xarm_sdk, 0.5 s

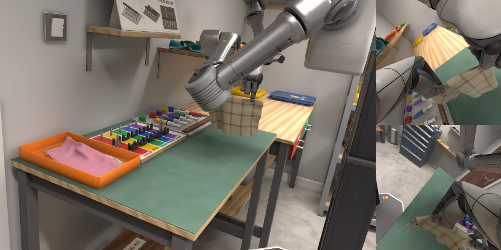R 306 -24 195, 0 0 -100, -1 100 0, 0, tips 15 31 134, 20 42 131, 7 49 68, -11 47 60. L 449 -43 195, 0 0 -100, 1 100 0, 0, tips 17 -40 135, 18 -54 135, 7 -48 68, -11 -46 60. Base. Camera 6 1169 434, 40 -87 -29, -89 -45 11
right.set_servo_cartesian([306.5, -24.4, 195.3, -179.8, -0.1, -179.6])
right.set_gripper_position(0)
right.move_thumb(15.3, 30.5, 134.0)
right.move_index(20.4, 42.4, 130.8)
right.move_middle(7.0, 48.5, 67.7)
right.move_ring(-10.7, 46.8, 60.2)
left.set_servo_cartesian([448.6, -43.4, 195.0, -179.9, -0.1, 179.6])
left.set_gripper_position(0)
left.move_thumb(16.8, -40.3, 134.8)
left.move_index(18.2, -54.3, 135.3)
left.move_middle(6.8, -48.3, 67.9)
left.move_ring(-10.7, -46.2, 60.1)
base.move(0.0, 0.0, 0.0)

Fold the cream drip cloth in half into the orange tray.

right.set_servo_cartesian([306.5, -25.0, 195.2, -179.8, -0.1, -179.6])
right.move_thumb(18.3, 60.5, 123.0)
right.move_index(23.6, 25.7, 120.7)
right.move_middle(7.1, 47.7, 68.3)
right.move_ring(-10.7, 46.9, 60.2)
left.set_servo_cartesian([448.7, -43.9, 195.0, -179.9, -0.1, 179.6])
left.set_gripper_position(3)
left.move_thumb(20.8, -71.3, 121.8)
left.move_index(24.0, -24.8, 119.5)
left.move_middle(6.8, -48.2, 67.6)
left.move_ring(-10.6, -45.4, 60.8)
base.move(0.0, 56.6, 0.1)
